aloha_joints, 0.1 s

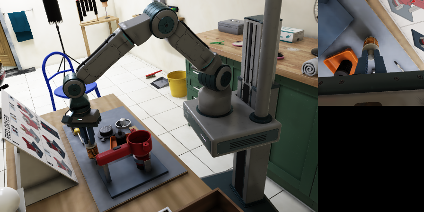R joints -24 38 -18 87 13 57 116, 615 116 103, -1 -1 -100, 92 -39 0, 13. Torso joints 481. Base. Camera 514 949 647, -18 -86 -48, -96 25 -9
[-0.427, 0.662, -0.321, 1.527, 0.218, 0.997, 2.016, 0.11, 0.481, 0.000, 0.000, 0.000]

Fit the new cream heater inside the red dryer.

[-0.437, 0.613, -0.335, 1.488, 0.201, 1.083, 2.026, 0.00, 0.481, 0.000, 0.000, 0.000]
